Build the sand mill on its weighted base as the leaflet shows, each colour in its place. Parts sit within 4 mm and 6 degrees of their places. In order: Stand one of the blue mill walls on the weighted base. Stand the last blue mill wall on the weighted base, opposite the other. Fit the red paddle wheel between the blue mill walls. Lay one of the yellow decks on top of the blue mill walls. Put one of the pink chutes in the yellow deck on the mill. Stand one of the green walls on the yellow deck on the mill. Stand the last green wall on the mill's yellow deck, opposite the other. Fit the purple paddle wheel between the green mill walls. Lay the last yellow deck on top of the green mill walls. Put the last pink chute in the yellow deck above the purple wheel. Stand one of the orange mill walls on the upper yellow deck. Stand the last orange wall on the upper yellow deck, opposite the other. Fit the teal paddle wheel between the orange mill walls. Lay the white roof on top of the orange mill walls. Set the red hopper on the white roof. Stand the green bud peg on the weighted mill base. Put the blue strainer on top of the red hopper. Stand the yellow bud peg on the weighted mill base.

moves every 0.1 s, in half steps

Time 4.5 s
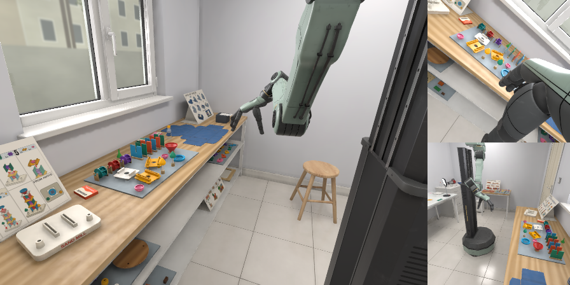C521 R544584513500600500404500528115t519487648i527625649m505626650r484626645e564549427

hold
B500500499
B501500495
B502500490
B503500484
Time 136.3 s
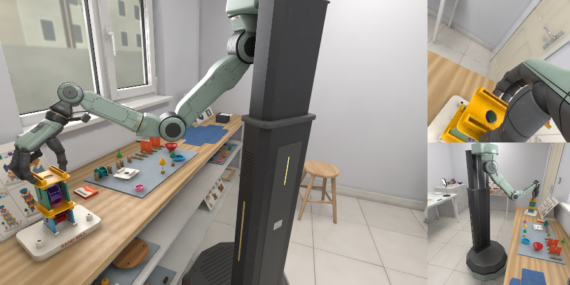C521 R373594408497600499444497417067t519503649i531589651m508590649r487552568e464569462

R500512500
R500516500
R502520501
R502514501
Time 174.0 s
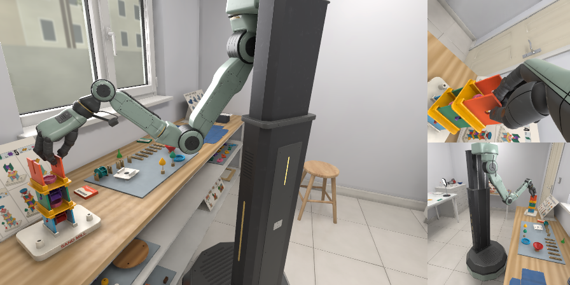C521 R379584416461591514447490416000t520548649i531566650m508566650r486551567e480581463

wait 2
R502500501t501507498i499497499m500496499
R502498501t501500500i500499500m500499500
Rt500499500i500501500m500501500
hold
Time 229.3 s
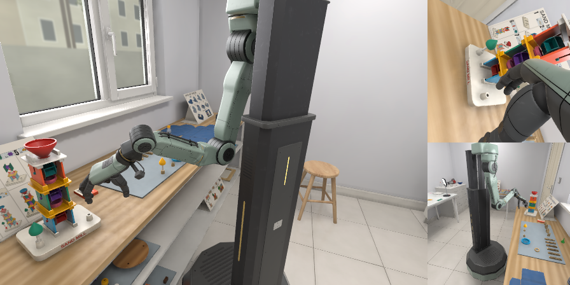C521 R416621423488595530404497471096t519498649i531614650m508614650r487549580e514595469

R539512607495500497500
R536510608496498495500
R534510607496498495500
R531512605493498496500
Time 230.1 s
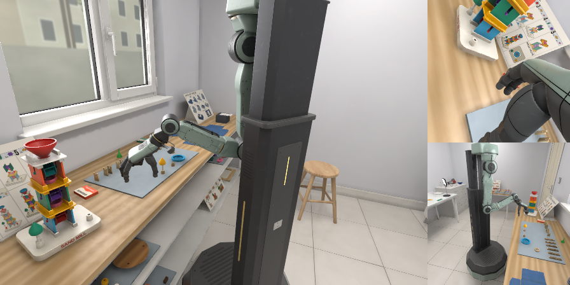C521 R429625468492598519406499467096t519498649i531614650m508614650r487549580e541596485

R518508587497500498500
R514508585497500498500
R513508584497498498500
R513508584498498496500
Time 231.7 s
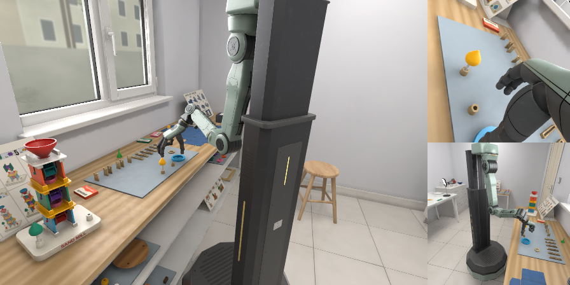C521 R448633552498600502409498459096t519498649i531614650m508614650r487549580e521595499

R532504575497496493500
R521512550
R509520524
R501520505
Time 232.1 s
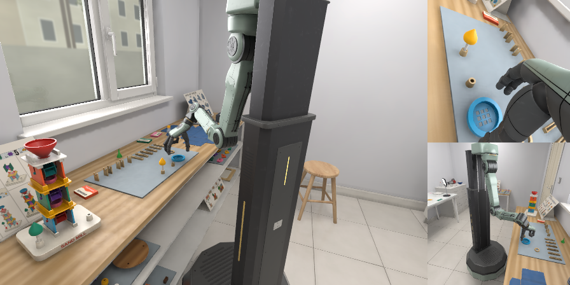C521 R453636564500600500410500457096t519498649i531614650m508614650r487549580e518593508

R500512500
hold
hold
hold
R498510496
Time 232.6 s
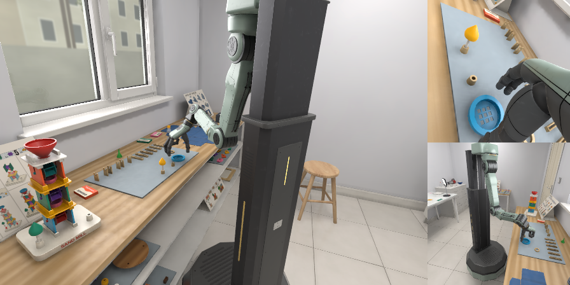C521 R453638564500600500410500457096t519498649i531614650m508614650r487549580e518593507

R498522496500498500500
R499526497
R500526500
R500526500
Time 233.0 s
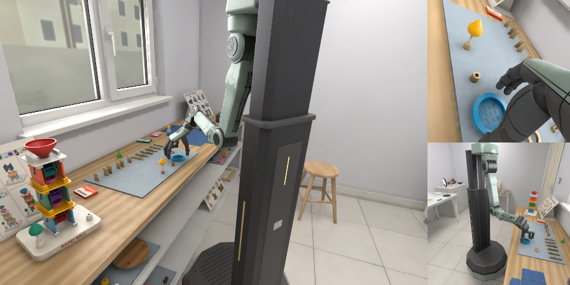C521 R453643564500600500410500456096t519498649i531614650m508614650r487549580e519593507

R500522500
R500512500
hold
hold
Ri500499500m500498500
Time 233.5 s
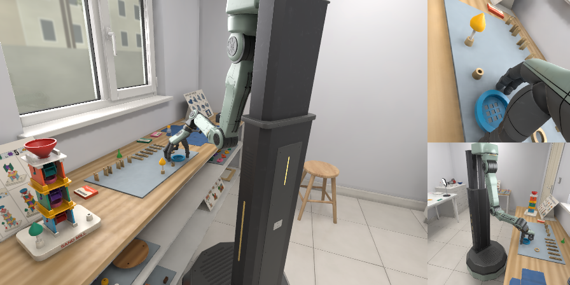C521 R453646564500600500410500456096t519498649i531614650m508614650r487549580e519594506

Rt500503500i500496500m500495500
hold
Rt500503500i500496500m500495500
Rt500503500i500496500m500495500
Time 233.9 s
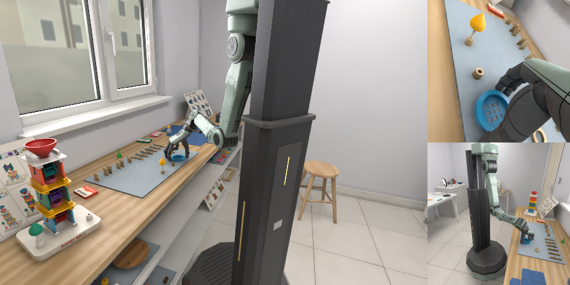C521 R453646564500600500410500456087t519502649i531609650m508608650r487549580e519594506

Ri500495500m500495500
Rt500503500i500495500m500495500
Rt500503500i500495500m500495500
Ri500495500m500495500
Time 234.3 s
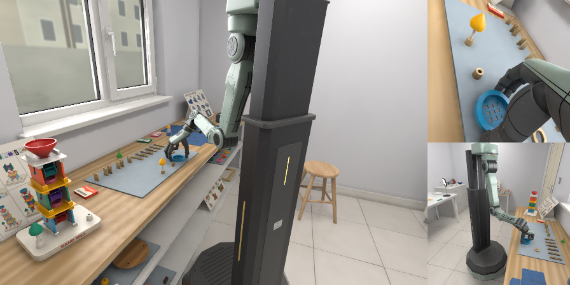C521 R453646564500600500410500456078t519505649i531603650m508602650r487549580e519594506

Rt500503500i500495500m500495500
Rt500499500i500495500m500495500
Ri499500500m500499500
Rt500505500i499499500m500499500r500500498
Rt500509500r500500496
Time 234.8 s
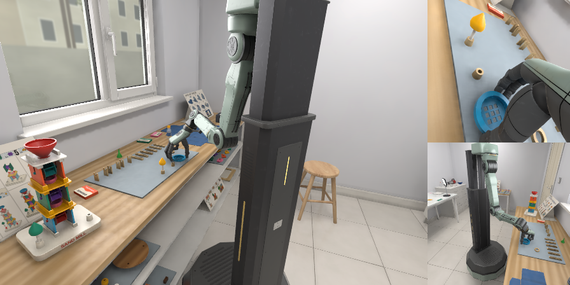C521 R453646564500600500410500456076t519504649i530600650m508599650r487549580e519594506

R500498500t500508500i500498500
R500486500t500507500i500496500m500496499r500500496
R498468499501502503500i500495500m500495499r500500497
R495444492502504504500r500500497
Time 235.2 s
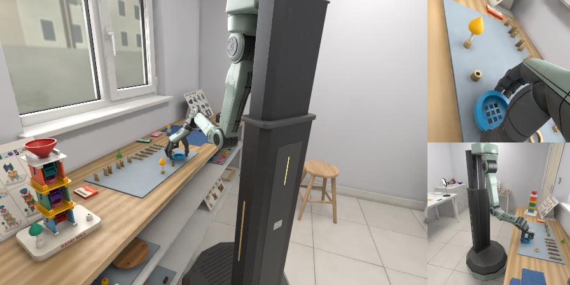C521 R453642564500600500410500457074t519506649i531600650m508599650r487549574e519594506

R492424481503504502500r500500497
R484412465502506504500
R476412451501506505500r500501497
R470418438501504505500
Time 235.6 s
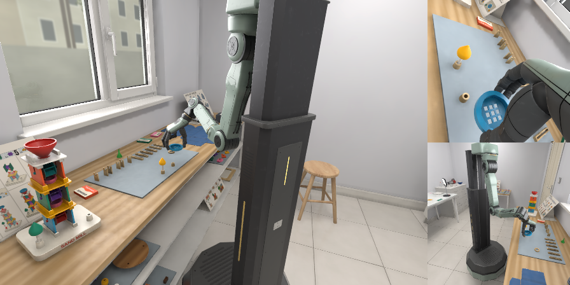C521 R449624557496600503408498461074t519506649i531600650m508599650r487549571e520595502

R466426428501504503500
R460434423498504503500r500501498
R458440419498504503500
R457446416496504502500
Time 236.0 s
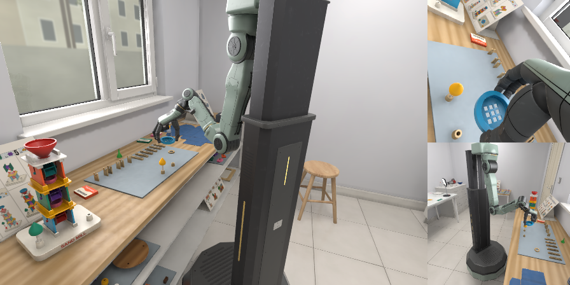C521 R441609540494600505407496464074t519506649i531600650m508599650r487550569e519595497

R458448414495504504500
R456450413497504505500
R454452412497504505500
R454454412495504504500
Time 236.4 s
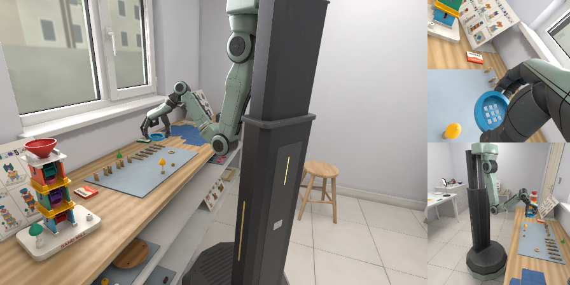C521 R431598521492600503406494467074t519506649i531600650m508599650r487550568e517595494

R454456412
R454460410496502502500
R454460410495504504500
R454460410
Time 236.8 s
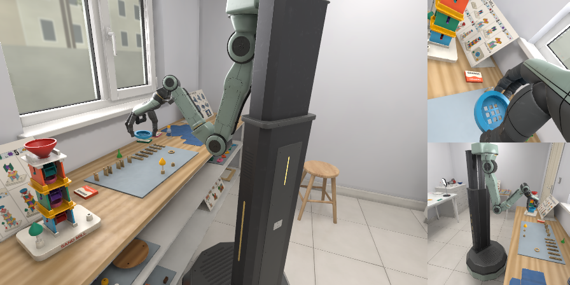C521 R421588501491600501405491470074t519506649i531600650m508599650r487550568e510594492

R454460410496502502500
R454462410496502502500
R454464410496502502500
R454464410496504502500
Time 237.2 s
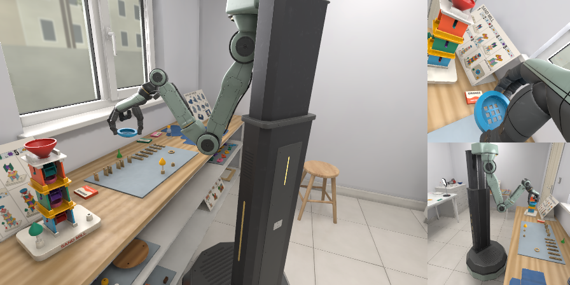C521 R410580481490599500404490472074t519506649i531600650m508599650r487550568e499592487

R454462410
R454464410497502501500
R454466410497502501500t501507501r500501500
R453466407497502501500
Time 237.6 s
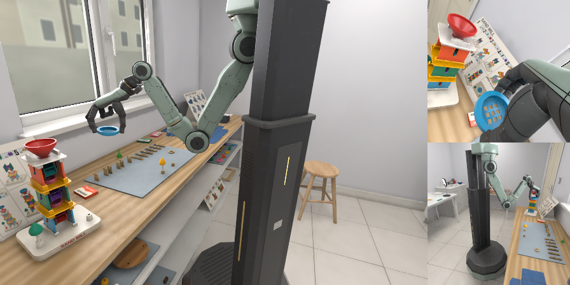C521 R400572461490599499404490475074t519506649i531600650m508599650r487551568e486586479

R453466407497502501500
R452466409497504501500
R452468409
R453468407498502499500
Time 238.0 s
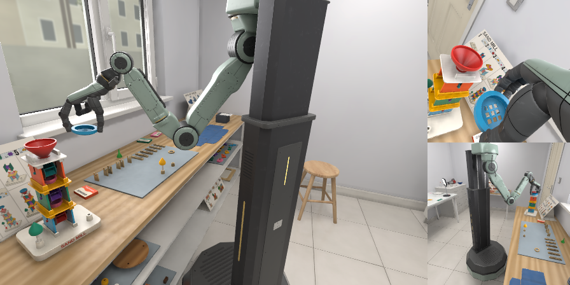C521 R389565440491600498403490477074t520506649i531600650m508599650r487551568e474578467

R453470407499502497500
R450472408501502494500
R449478409502502492500
R457486421502502492500
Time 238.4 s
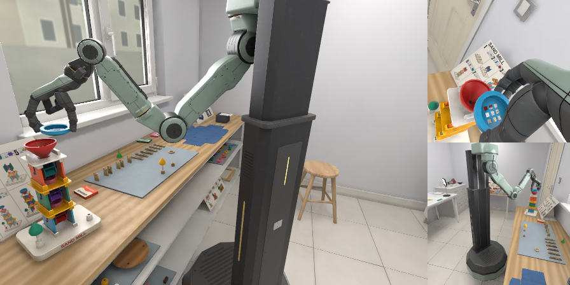C521 R378559419496600499402496479074t520506649i531600650m508599650r487551568e463565454

R467498438501502494500
R481512465499500497500
R493522489500500500500
hold
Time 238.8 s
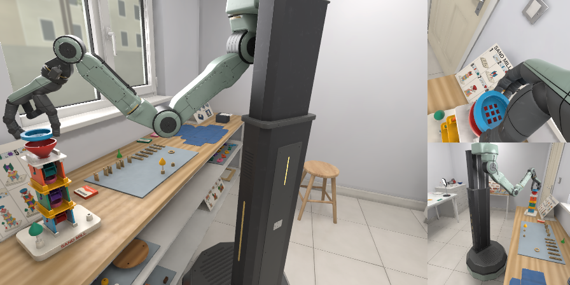C521 R374561410500600501402500480074t520506649i531600650m508599650r487551568e461560449

R501506503
hold
hold
R499504502497498498500
